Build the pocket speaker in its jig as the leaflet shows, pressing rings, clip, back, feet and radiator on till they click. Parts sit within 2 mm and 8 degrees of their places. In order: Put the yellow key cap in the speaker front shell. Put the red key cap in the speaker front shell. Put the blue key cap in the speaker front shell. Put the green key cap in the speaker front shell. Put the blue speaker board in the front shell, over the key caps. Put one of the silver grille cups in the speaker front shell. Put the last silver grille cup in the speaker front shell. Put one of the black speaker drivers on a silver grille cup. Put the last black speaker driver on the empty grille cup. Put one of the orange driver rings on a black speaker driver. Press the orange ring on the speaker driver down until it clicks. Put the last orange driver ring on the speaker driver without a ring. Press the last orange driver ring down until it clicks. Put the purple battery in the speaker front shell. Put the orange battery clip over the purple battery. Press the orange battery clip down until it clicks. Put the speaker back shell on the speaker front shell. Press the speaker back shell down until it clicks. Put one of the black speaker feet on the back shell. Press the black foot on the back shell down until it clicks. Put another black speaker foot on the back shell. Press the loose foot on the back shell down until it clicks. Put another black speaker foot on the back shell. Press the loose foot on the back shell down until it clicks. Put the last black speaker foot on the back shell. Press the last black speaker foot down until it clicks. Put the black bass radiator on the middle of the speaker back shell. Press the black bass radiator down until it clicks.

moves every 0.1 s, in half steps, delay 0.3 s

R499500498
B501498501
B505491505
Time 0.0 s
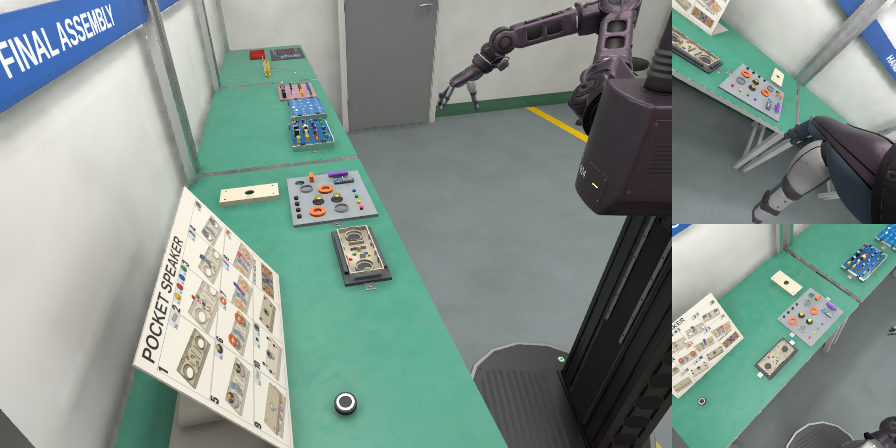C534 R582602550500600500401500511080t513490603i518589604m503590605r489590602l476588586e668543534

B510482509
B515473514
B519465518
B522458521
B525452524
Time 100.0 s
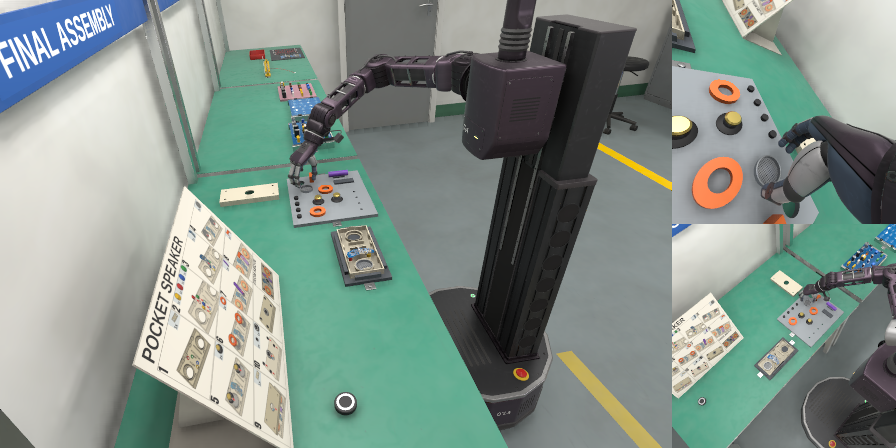C534 R466648533500600500424500435049t513508605i520570606m505570605r492534555l482532550e528584594

hold
R502508499
R502518499501502502500
R502522499
R502518499
R502514499502500499500
R502512499
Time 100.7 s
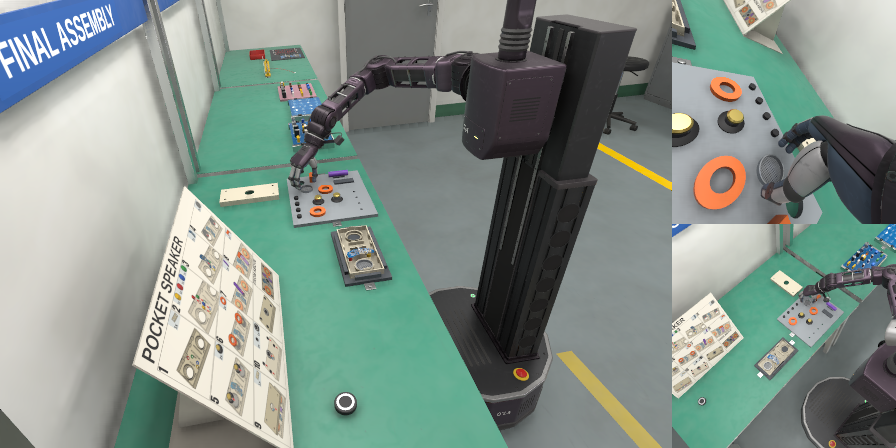C534 R466651533500600500424500436049t513508605i520570606m505570605r492534555l482532550e528586593

R502508499
hold
R502500499
hold
hold
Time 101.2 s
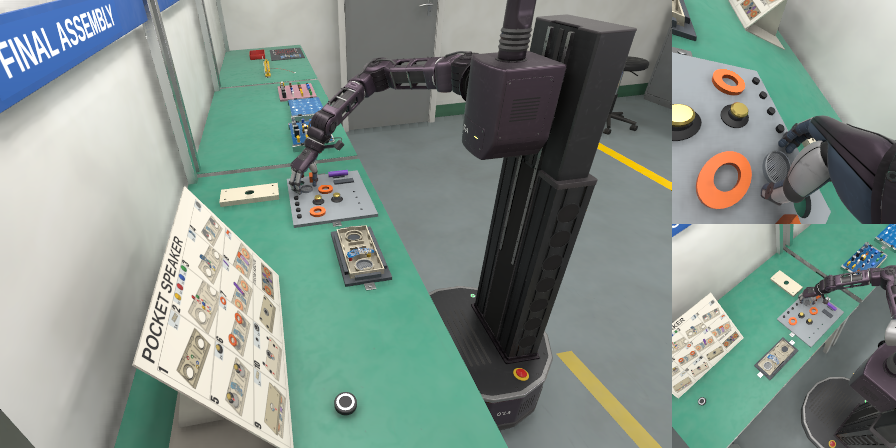C534 R466654533500600501424501436049t513508605i520570606m505570605r492534555l482532550e527587593

Rt500504500i500495500m500495500
hold
Rt500504500i500495500m500495500
Rt500504500i500495500m500495500
Rt500504500i500494500m500495500
Rt500504500i500494500m500495500
Rt500499500i500494500m500500499
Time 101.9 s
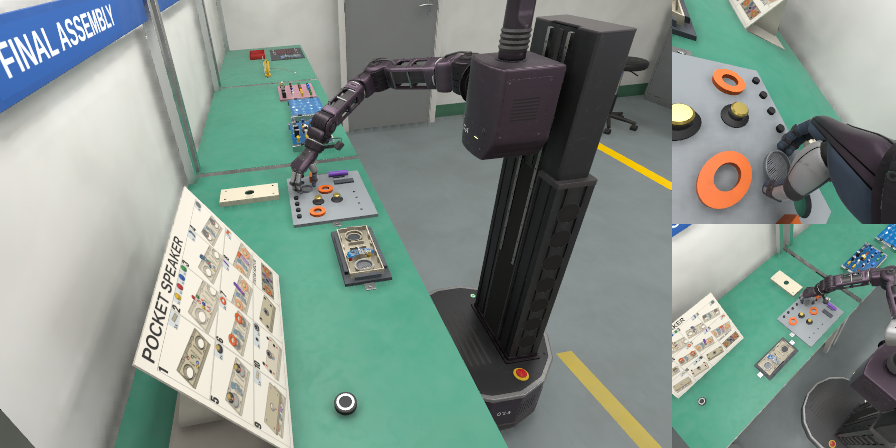C534 R466654533500600501424501436039t513513605i520564606m505564605r492534555l482532550e527587593

Rt500505499i500498499m500499499
Rt500509498i499498499m500497499r500500498l500501498
Rt501509499i499499499l501500498
R502490499t501506500i499497500r500500498l501500498
R502472499t501505500r500500498l500500498
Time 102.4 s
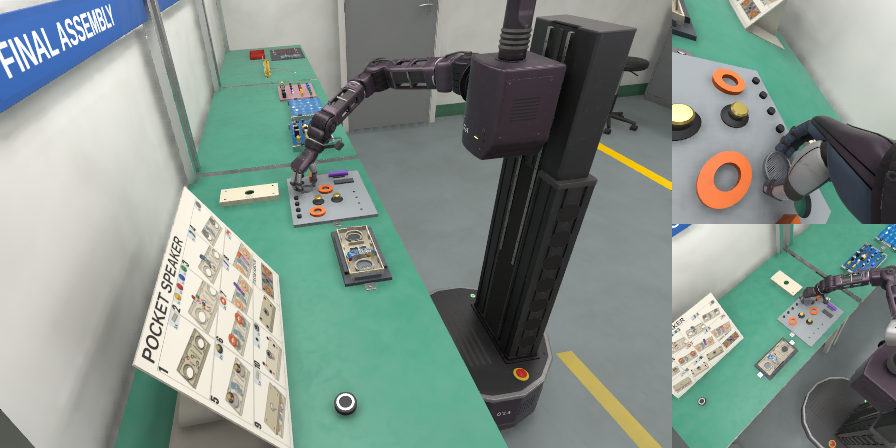C534 R466654533500600501424501436035t512514604i520561605m505562605r492534555l482533549e527587593

R511456484500498500500r500500498
R522446460500496500500t500506499i500497499l500501499
R536450432500494500500
R544466413500492500500r500501499e479488476
R550482404500492500500t500507499l500500499e473492468
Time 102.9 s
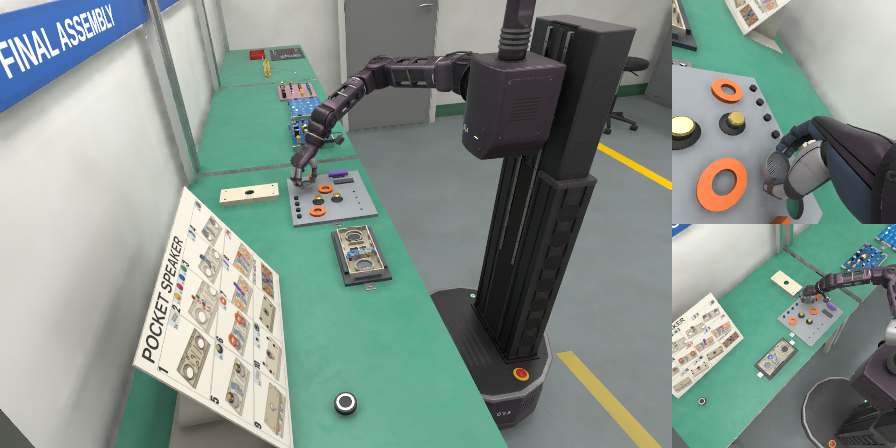C534 R467647530500600500424500435035t513514605i520561606m505562605r492534552l482533546e527584593

R551494403500494500500t500508499i500496499m500496499r500501498
R554498403500494500500
R551498405500492500500l500501499
R551498403497492500500i499497500
R551500403497494500500
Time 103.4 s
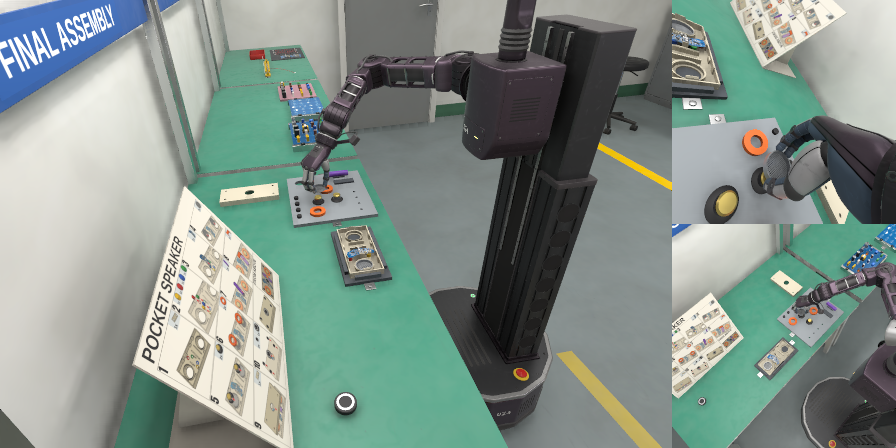C534 R479642507500600501428500430034t513514605i521560605m505562605r492535550l482534545e520584584

R551500403500494500500e467508424
R552502404500492500500
R551504405500492500500
R550512408500494500500
R541520423498494501500
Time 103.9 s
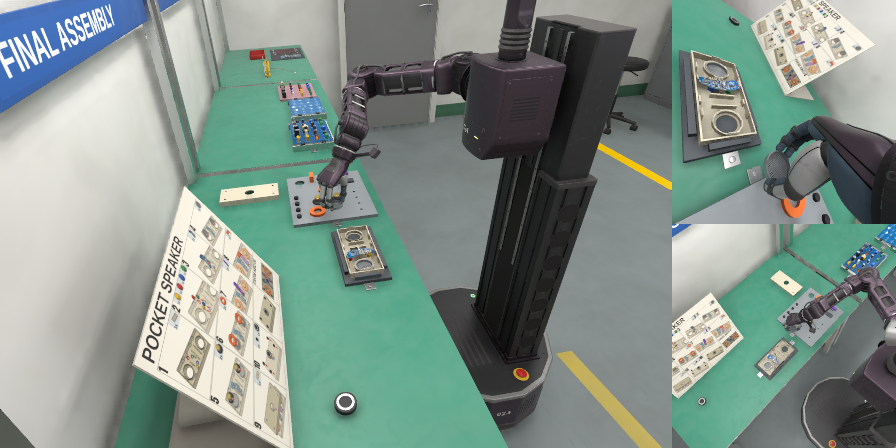C534 R492642483500600500433500426034t513514605i520561606m505562605r492535549l482535545e512587567

R529530445
R517526469500498500500
R509516488
hold
hold
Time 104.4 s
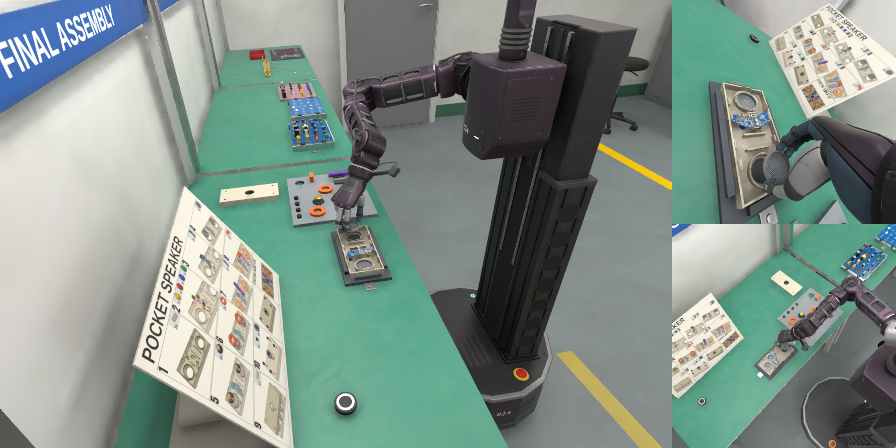C534 R500648466500600500436500423034t513514605i520561606m505562605r492535549l482535545e510593551

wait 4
R500500500
hold
hold
hold
R503506500
R504512502
R504514502e500500500
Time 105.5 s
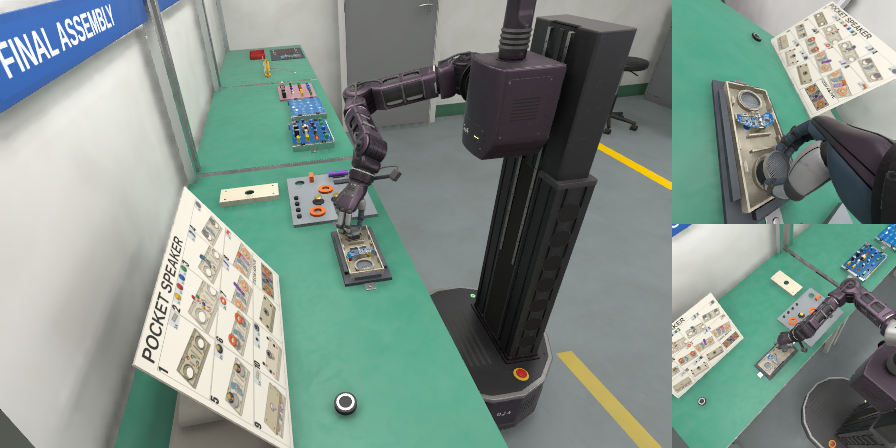C534 R500648466500600500436500423034t513514605i520561606m505562605r492535549l482535545e510594551

R502512499e499498496
R502508496e500502497
R503506498
hold
hold
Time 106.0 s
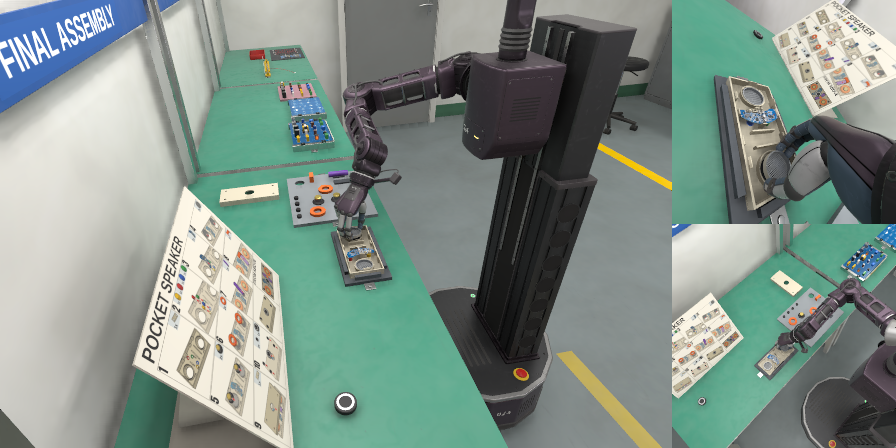C534 R501651466500600500436500423034t513514605i520561606m505562605r492535549l482535545e510595551

Rt500504500i500498500m500498500
Rt500501500i500500501m500499500
Rt500498500i500502500m500502500
Rt500497500i500504500m500504500
Ri500503499
Rt500499500
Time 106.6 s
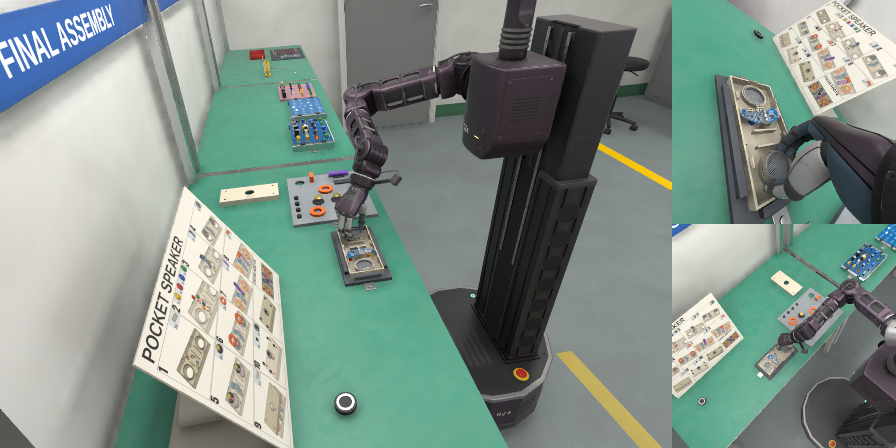C534 R501652466500600500436500423036t513513605i520561606m505562605r492535549l482535545e510595551

Ri500503500m500502500r500500501l500500501
hold
R500490500
R500474500m500501500
R494462512t500501500r500499501l500499501
R481458537r500499503l500500501
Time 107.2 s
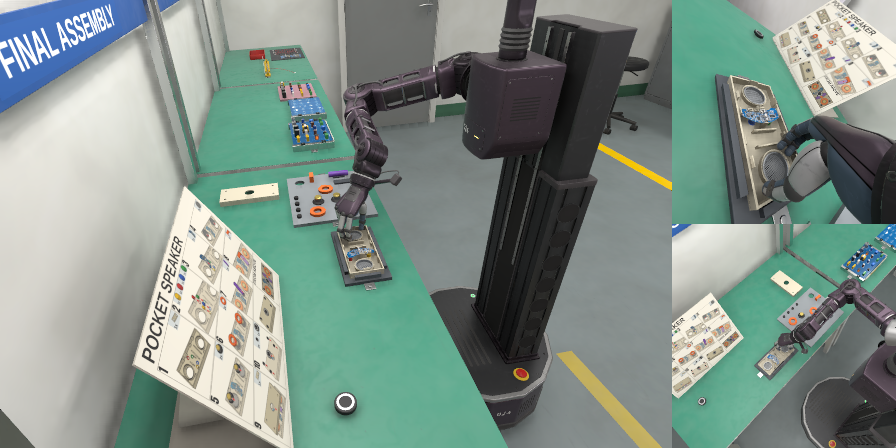C534 R501652467500600500436500423042t513511605i520566606m505566605r492535550l482535545e510595551

R466464564r500499504l500500501
R458476583i500499500l500500501
R455488590l500500501
R454496591r500500501l501499503e525476579
R453500589
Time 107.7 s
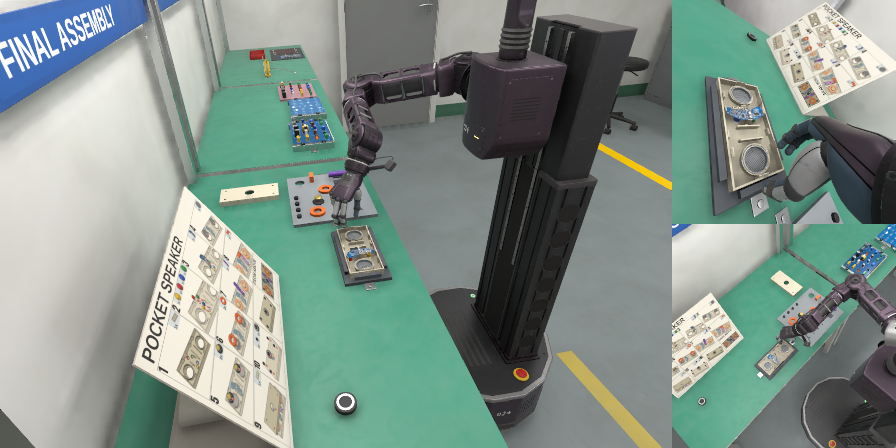C534 R496643476500600500436500423042t513512605i520567606m505566605r492534554l482534547e511588563

R451500591
R451502591
R454506588
R462512575
R471520555
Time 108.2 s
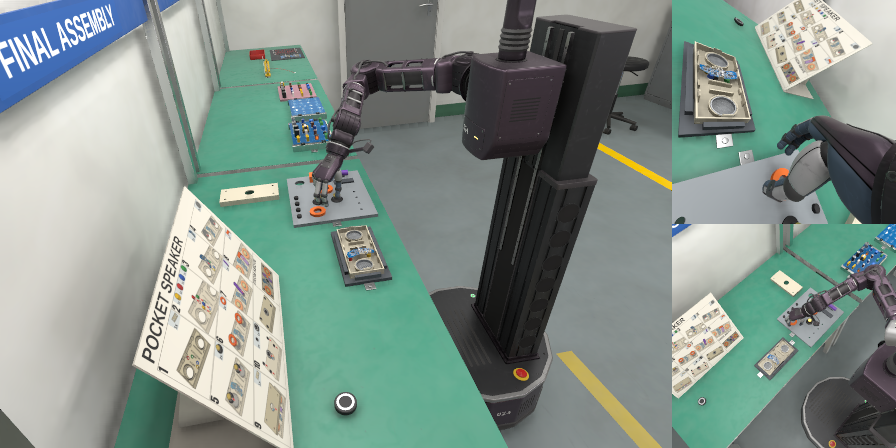C534 R483642499500600500436500423042t513512605i520566606m505566605r492534555l482533550e519584582

R484520532
R493510513
hold
hold
hold
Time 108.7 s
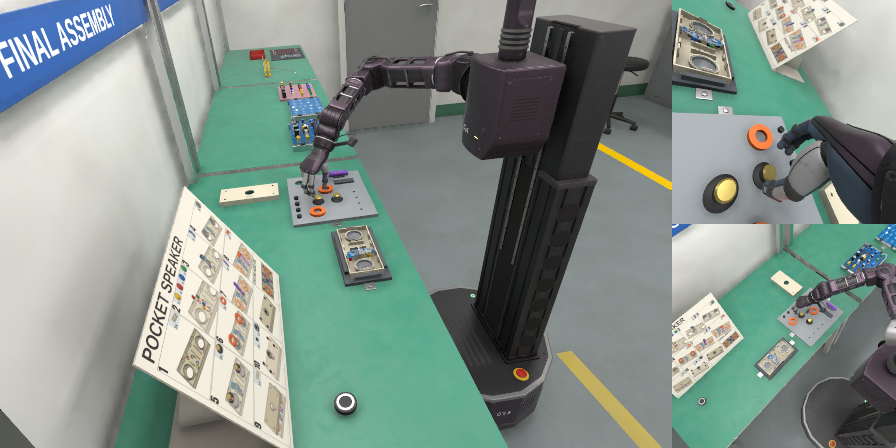C534 R476646514500600500436500423042t513512605i520566606m505566605r492534555l482533550e523584588

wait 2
R504510499t500505500i500495500m500496501e499498498
R504518499
R503522500t500502500i500498500m500499500
R502520499t500507499i499496499m500497499r500500499l500500499
R502516499501498502500t500502500i500499500m500498500r500500501l500500501
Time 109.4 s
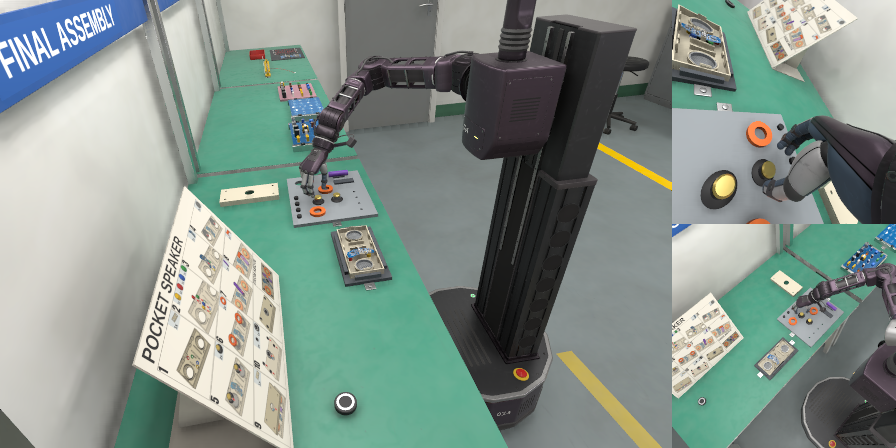C534 R476647514500600500436500423037t513514605i520563606m505564605r492534555l482533550e523584587

R503512498r500500501
R502506499500500500500i500501500
R502502499t500499500
R502500499
hold
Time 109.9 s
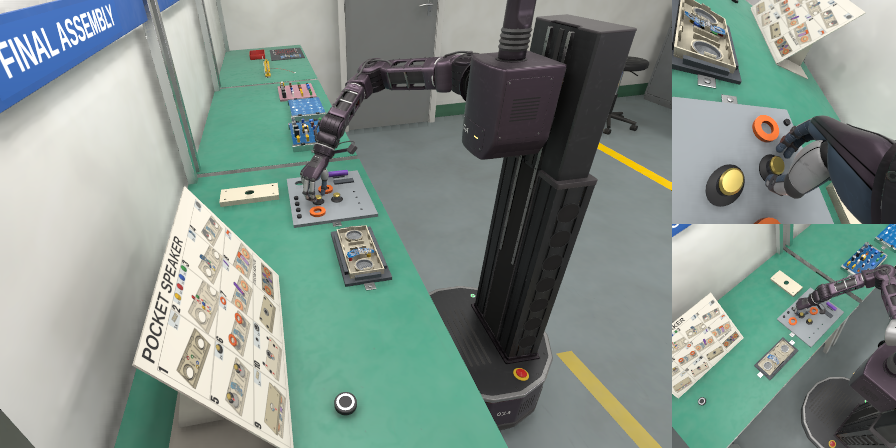C534 R476652514500600500437500423030t513518605i520561606m505561606r492534556l482533550e523586587

hold
Rt500506500i500495500m500494500
hold
Rt500505500i500495500m500494500
Rt500505500i500495500m500494500
Rt500504500i500495500m500494500
Rt500499500i500495500m500499499
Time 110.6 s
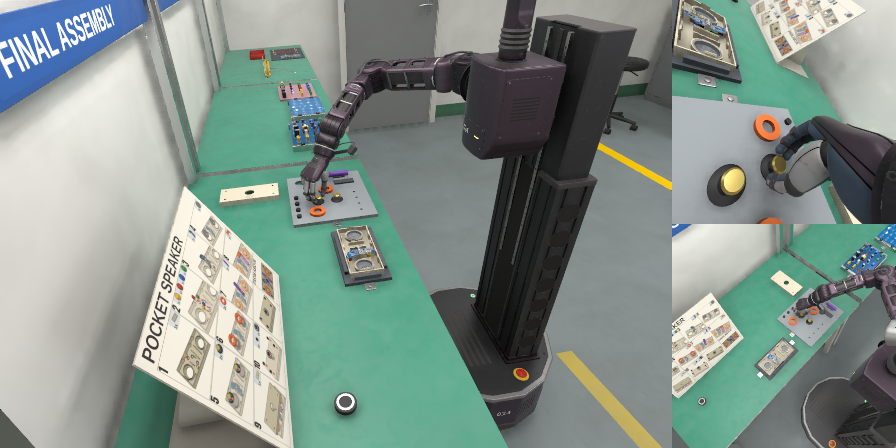C534 R476652514500600500436500423022t513522605i520557605m505556606r492534556l482533550e523586587

Rt500503499i500499500m500497499
Rt501509498i500498499m500496498r500500498l500500499
Rt501511497m500495498l500500498
Rt501509498m500496499r500500497
R502490496t500507498i499497499l500500498
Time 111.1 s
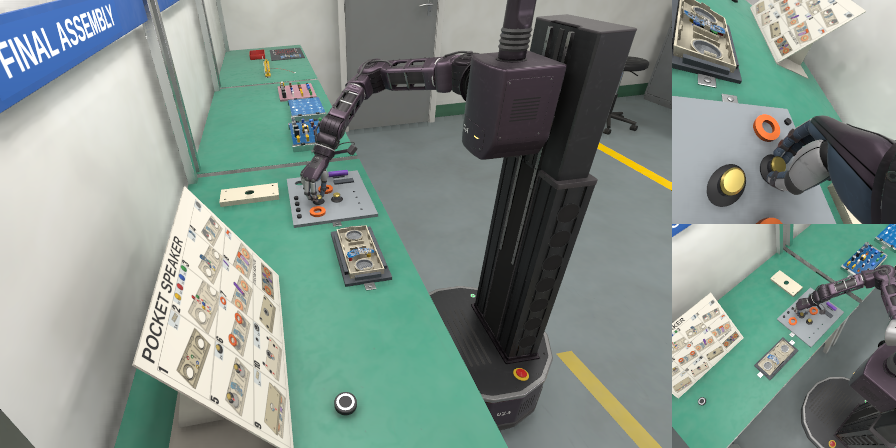C534 R476652514500600500436500423017t513523605i520553606m505553606r492534556l482533550e523586587

R504470495r500500498l500500498
R512454476m500495498r500500498
R523446447r500500498l500500498
R531452418
R537468401
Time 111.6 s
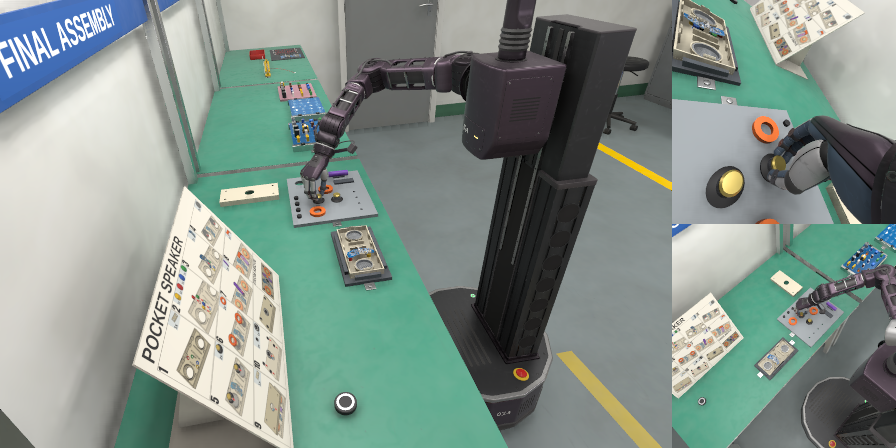C534 R476648514500600500436500423016t513524604i520553605m505553606r492534552l482533547e522584587

R542484394t500508498r499501499l500501499e462500431
R544494393e463504422
R544498393t500509498r500501499l500501499e466508413
R543498391r500501498l500500499e471512409
R544498390e476512403
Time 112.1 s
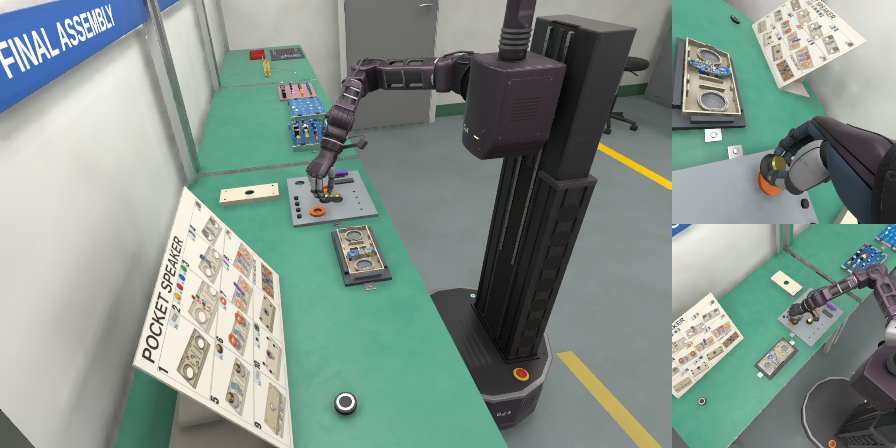C534 R484640492500600500436500423016t513524604i520553605m506553606r492534550l482534545e514583572

R544500390i500496499e482512401
R545500392t501509498l500501499e488510396
R544500393
R542502394m500495498
R541508396r500501499
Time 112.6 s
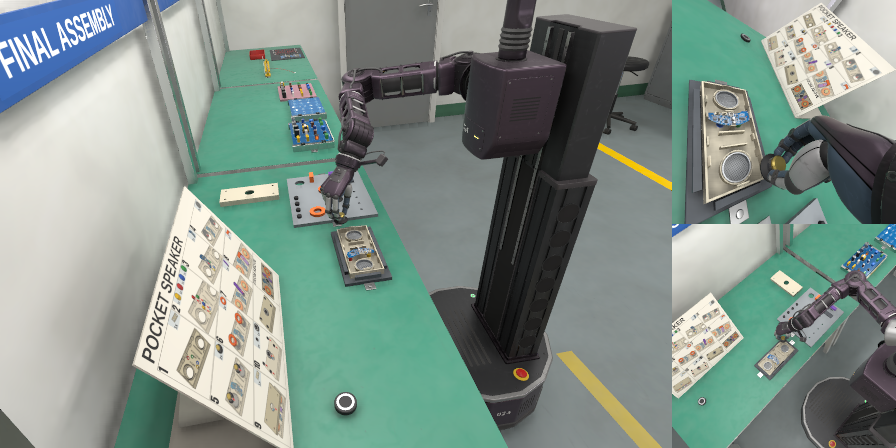C534 R495640465500600500436500423016t513524605i520553605m506553606r492535548l482534544e508586547

R536516409t500510498m499494498
R527524434
R518524461
hold
hold
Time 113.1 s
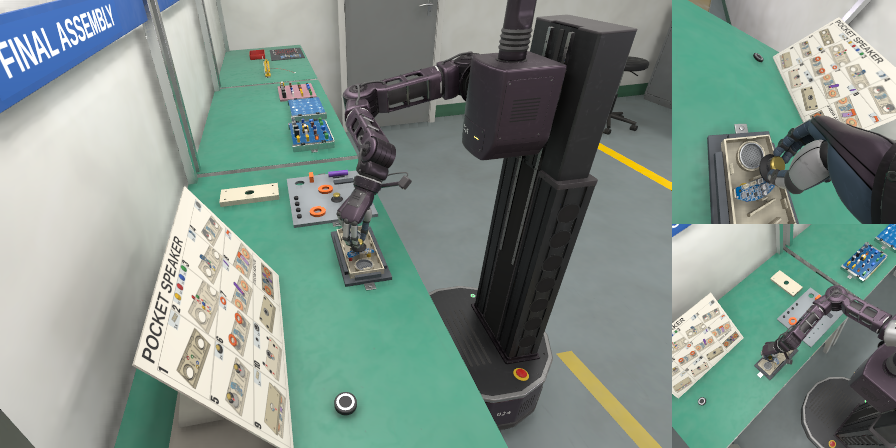C534 R504642440500600500436501423015t513525605i520552605m505553606r492536547l481535543e511590524

hold
hold
R503508500
R504518502e502504499
R504522502
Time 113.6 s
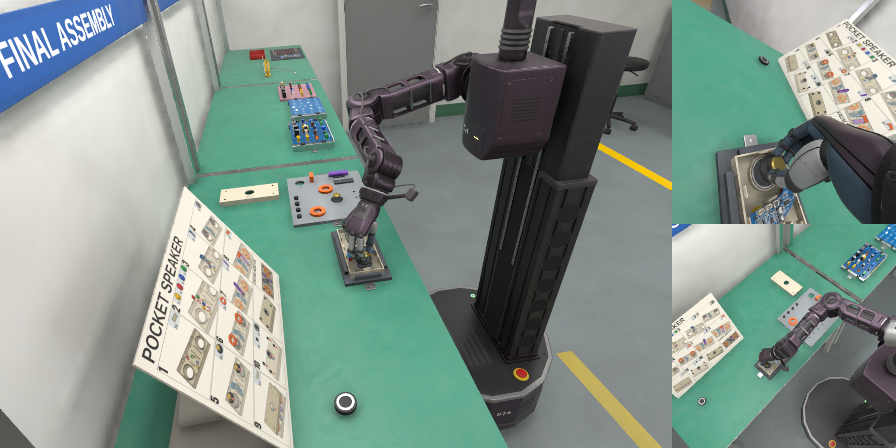C534 R505645437500600500436500423015t513525605i520552605m505553606r492536547l481535543e511592522

R501518502
R500514500
R500510500
R502506499
R504504499
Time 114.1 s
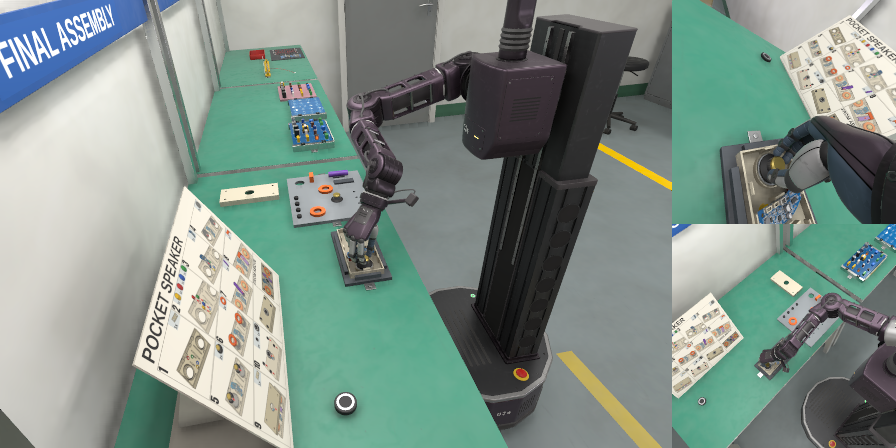C534 R506649437500600500436500423015t513525605i520552605m505553606r492536547l481535543e512594522

hold
hold
hold
Rt500507498i499497499m500495498
Rt500502500i500499500m500498500
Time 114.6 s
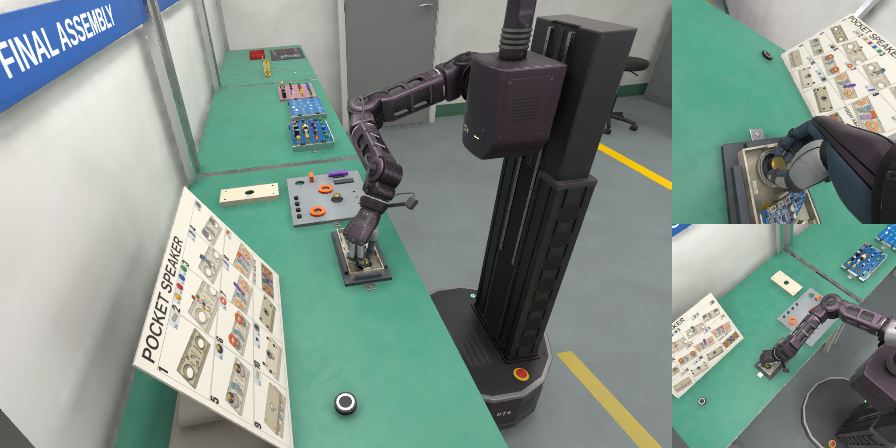C534 R506651437500600500436500423016t513524605i520553605m505553606r492536547l481535543e512595522

Rt500499500i500501500m500501500
R500500500t500497500i500503500m500503500
Rt500495500i500505500m500505500
Rt500492499i500509500m500509499r500498502l500499503
Rt500495499i500506500m500507499r500499503
Rm501503499r500498506l501498504
Ri500502500l500500502
Rt500501500r500500503l500500501
Rr500500502l500500501
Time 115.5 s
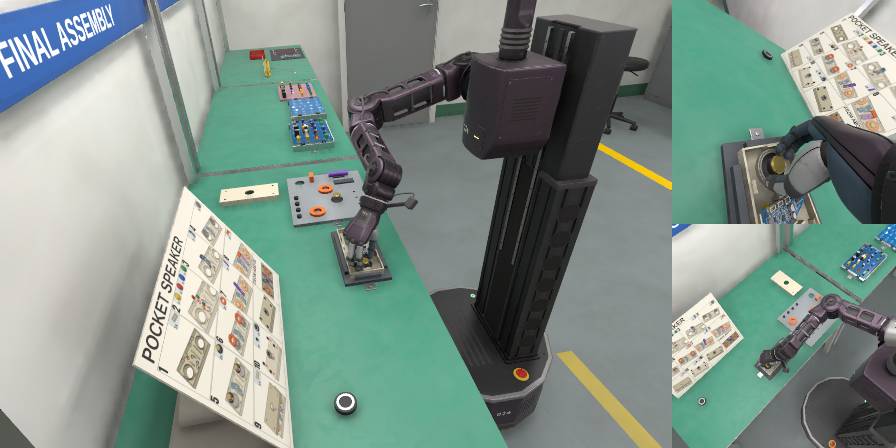C534 R506651437500600500436500423032t513517604i520561605m505562605r492535550l481534546e512595522

Ri499501500r500500502l501499502
R502496499l501499502
R503480500
R500464507i500499500
R492460539500504500500
R485464572500506500500
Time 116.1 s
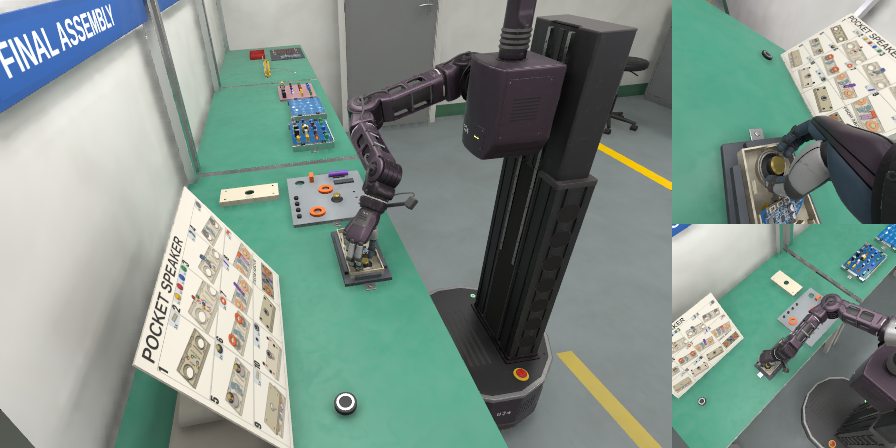C534 R506649437500600500436500423032t513517604i519562605m506562605r492534555l482533550e512594522

R482474597500506500500e482478595
R480486606500506500500e488480603
R480496609500508500500e496488604
R479500607e505492605
R479500607502506499500e512492604
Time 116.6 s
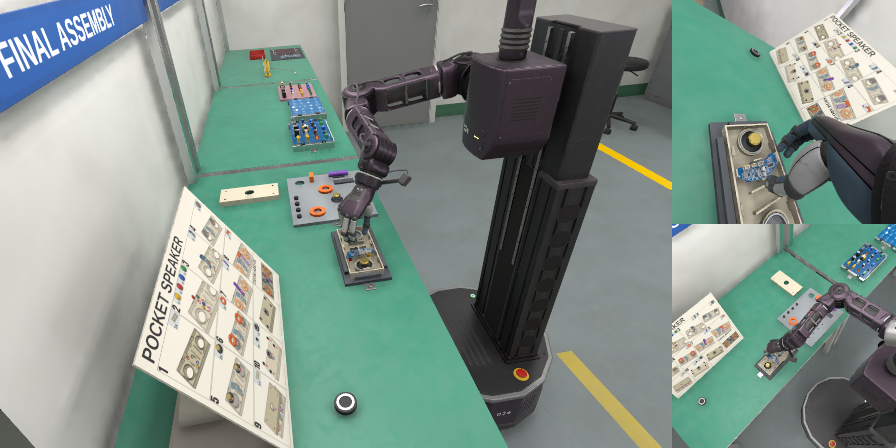C534 R502642455500600499433500426031t513517604i519561605m506562605r492534555l482533550e508589539

R479500607502506499500e519488604
R479500607502508499500
R479500607500506500500
R480500606500506500500
R480502606503506500500
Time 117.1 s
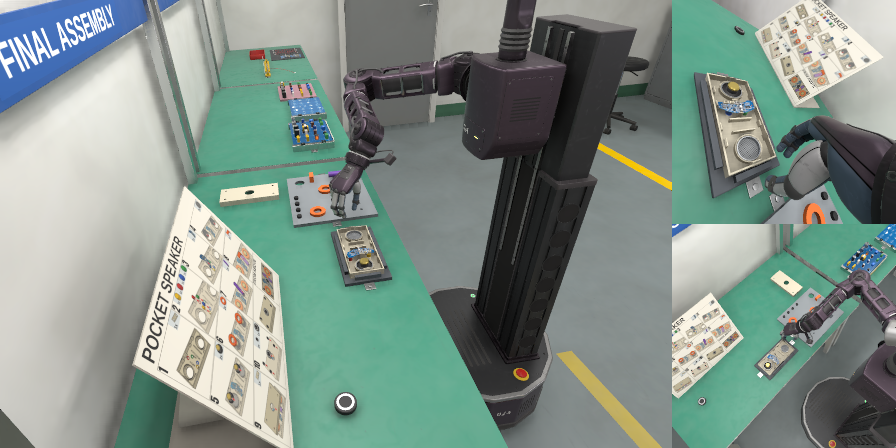C534 R496642483500600499429500430031t513517604i519561605m506562605r492534555l482533550e512586566

R479504604503508500500
R480510599e551484577
R486518577500506500500
R490522553
R497516525
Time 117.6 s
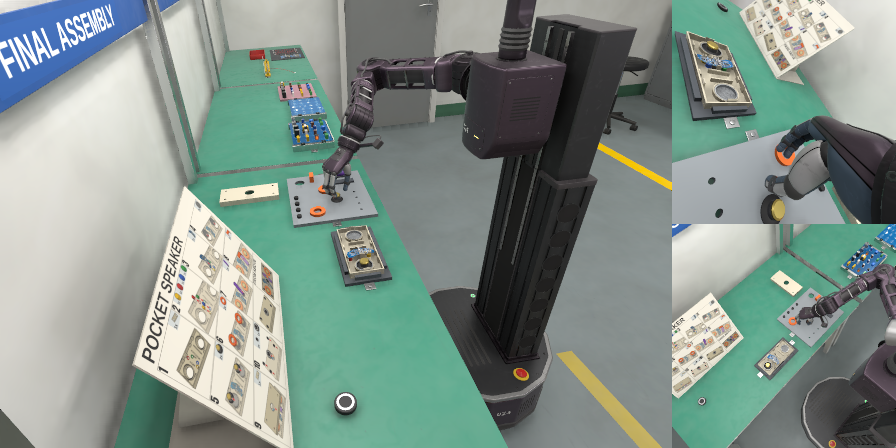C534 R491643509500600500425500434031t513517604i519561605m506562605r492534555l482533550e524584589

R499506508
hold
R500500497
hold
R500504497
R502514499
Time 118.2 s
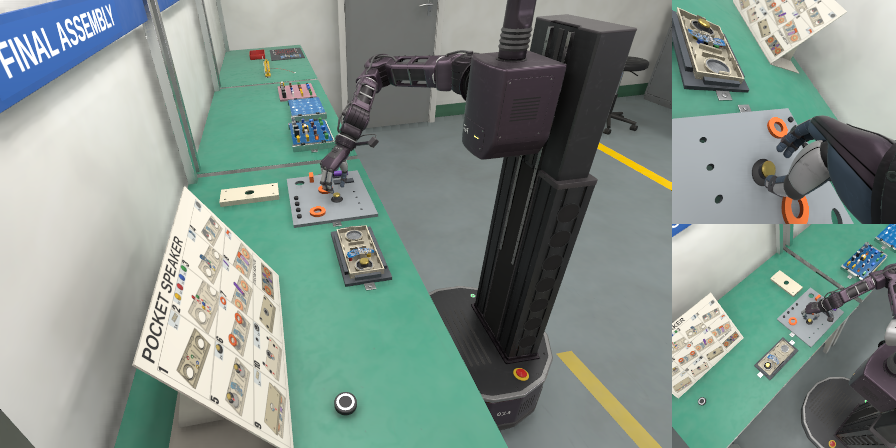C534 R489646517500600500424500435031t513517604i519561605m506562605r492534555l482533550e528584594

R502520499502502499500
R503520498
R503518498
R502514499
R500510500
hold
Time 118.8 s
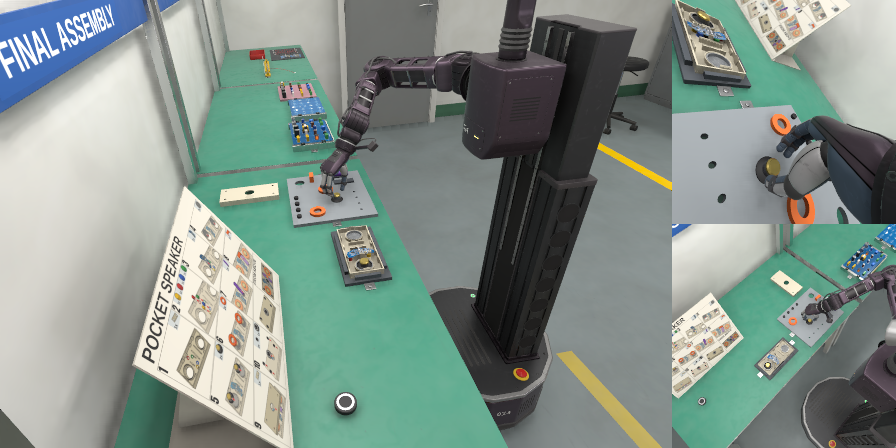C534 R490650517501600500423501436031t513517604i519561605m506562605r492534555l482533550e528587593

R500502497
hold
R502500499
hold
hold
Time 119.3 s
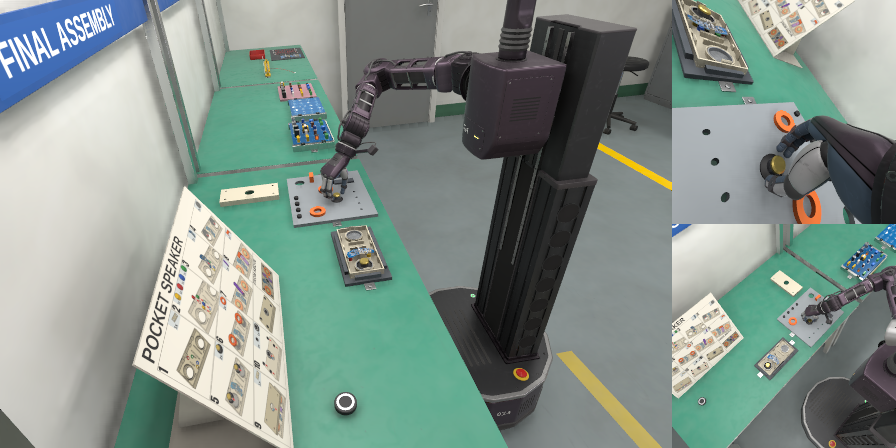C534 R489652517501600500423501436031t513517604i519561605m506562605r492534555l482533550e528588593

Rt500504500i500496500m500495500
hold
Rt499504500i500496500m500495500
Rt499504500i500496500m500495500
Ri500496500m500495500
Rt500504500i500496500m500495500
Rt500499500i500495500m499500500
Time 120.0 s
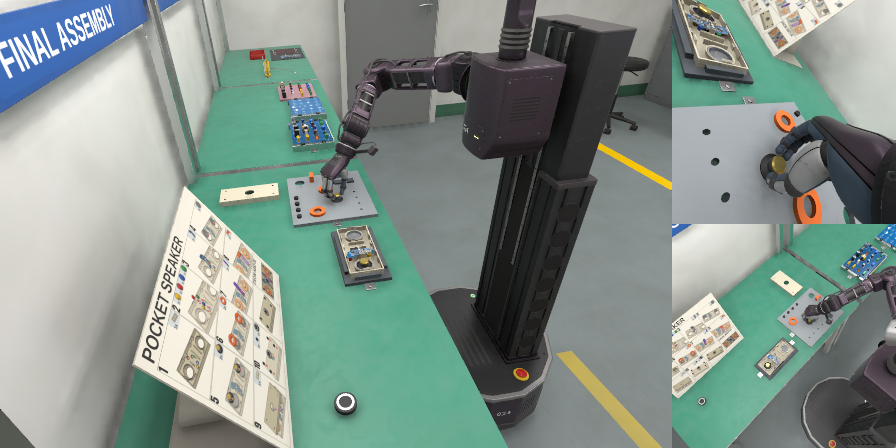C534 R489652517501600500423501436022t513522604i519557605m506556605r492534555l482533550e528588593

Ri500495500m500501500
Rt501504499i500499499m500497499
Rt501510498i500499499m500495499r500500498l500500499
R502496499t501508499i500500499m500497499l500500498
R502484496i500498500m500497499r500500497
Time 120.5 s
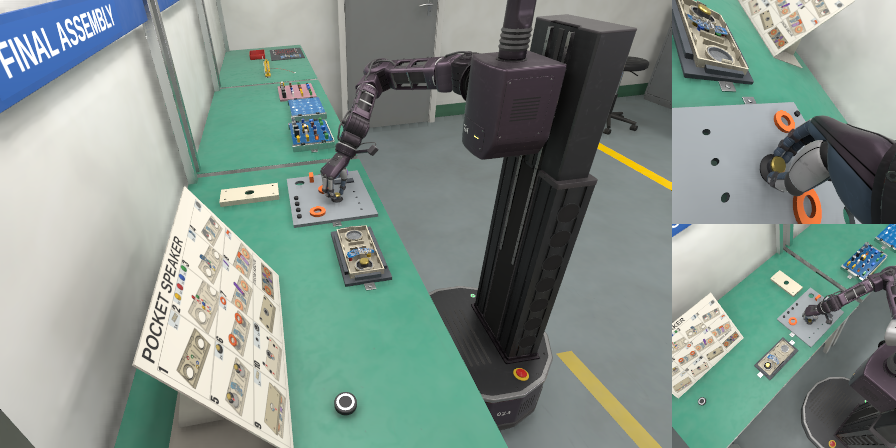C534 R489652517501600500423501436019t512521605i520551606m505554605r492534555l482533550e528588593

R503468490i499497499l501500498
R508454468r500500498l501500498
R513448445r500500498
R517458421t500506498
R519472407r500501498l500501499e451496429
